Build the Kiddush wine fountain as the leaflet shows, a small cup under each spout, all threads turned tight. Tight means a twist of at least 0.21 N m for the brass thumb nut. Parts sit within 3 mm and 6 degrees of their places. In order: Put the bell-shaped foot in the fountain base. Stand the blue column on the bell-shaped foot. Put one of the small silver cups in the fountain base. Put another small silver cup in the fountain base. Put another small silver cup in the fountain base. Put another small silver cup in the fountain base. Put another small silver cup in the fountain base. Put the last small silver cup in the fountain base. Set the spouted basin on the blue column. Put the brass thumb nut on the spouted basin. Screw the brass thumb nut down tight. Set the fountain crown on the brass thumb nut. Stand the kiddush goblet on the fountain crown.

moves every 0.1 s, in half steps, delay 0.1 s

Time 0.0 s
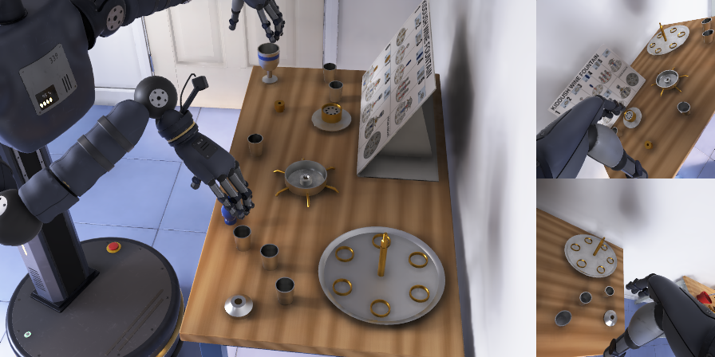C542 R472715472500600500586500449096t515488623i521606624m504606625r487607622l472604602e388698443 L484709606500600500414500551096t515512623i521394624m504394625r487393622l472396602e434711673

hold
B504500502
B516500508
B531500515
B544501522
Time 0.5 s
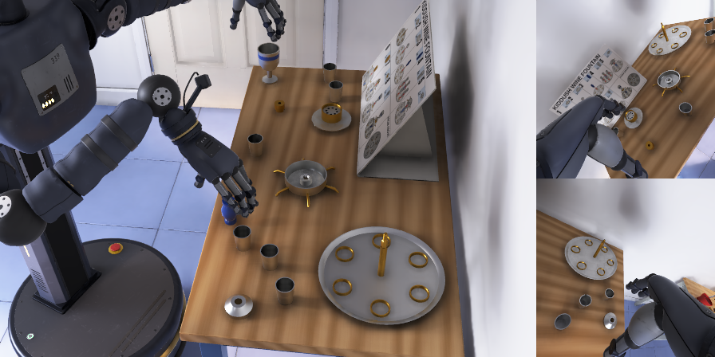C542 R475714472501600500587499450096t515488623i521606624m504606625r487607622l472604602e391698442 L486708606501600500413501550096t515512623i521394624m504394625r487393622l472396602e436711672

B554501527
L504502501 B559502529
B559502529
B554501526
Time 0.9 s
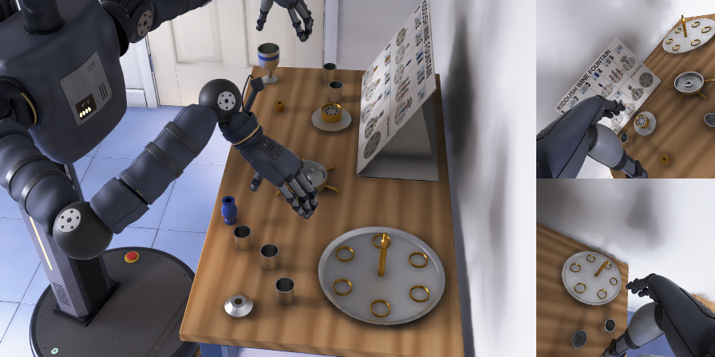C542 R504716471500600500590500457096t515488623i521606624m504606625r487607622l472604602e419698435 L504709605500600500410500543096t515512623i521394624m504394625r487393622l472396602e446711668

B545501520
B532501516
L496498499 B517500509
hold
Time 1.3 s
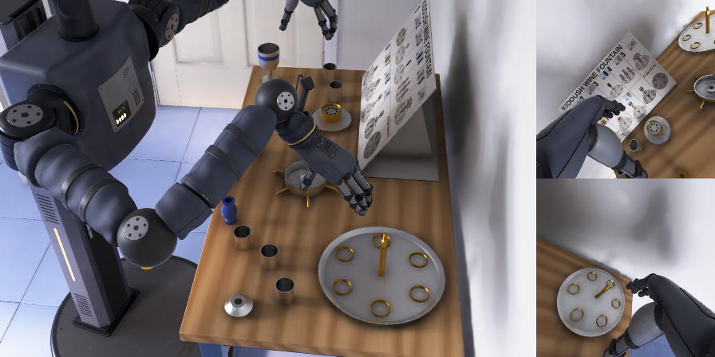C542 R525716471499600500593501463096t515488623i521606624m504606625r487607622l472604602e445698430 L517709606499600500407499537096t515512623i521394624m504394625r487393622l472396602e456711665

hold
hold
hold
hold
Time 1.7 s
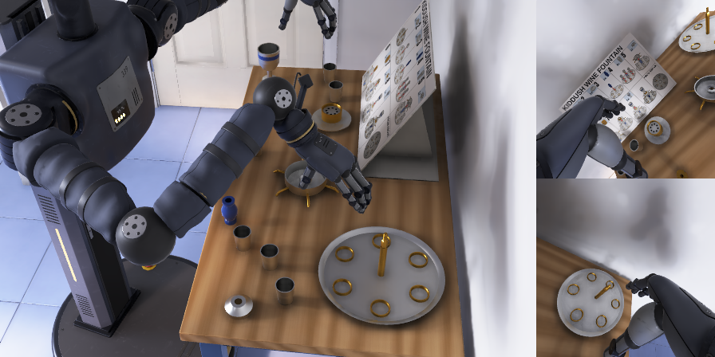C542 R524715471500600500593500463096t515488623i521606624m504606625r487607622l472604602e446698430 L516708606500600500407500537096t515512623i521394624m504394625r487393622l472396602e457711664

hold
hold
hold
hold
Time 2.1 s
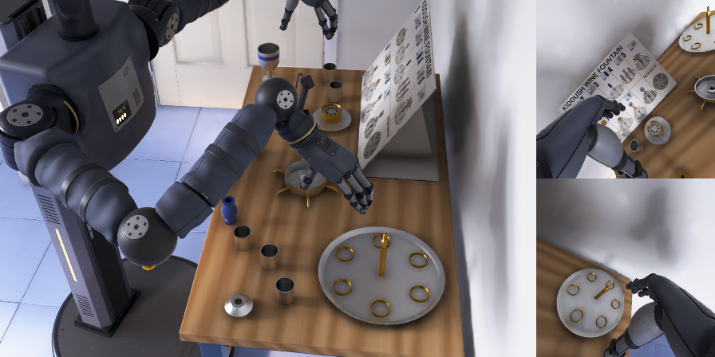C542 R524715471500600500593500463096t515488623i521606624m504606625r487607622l472604602e446698430 L517709606500600500407500537096t515512623i521394624m504394625r487393622l472396602e457711664

hold
hold
L498500499
L499502494497502500500
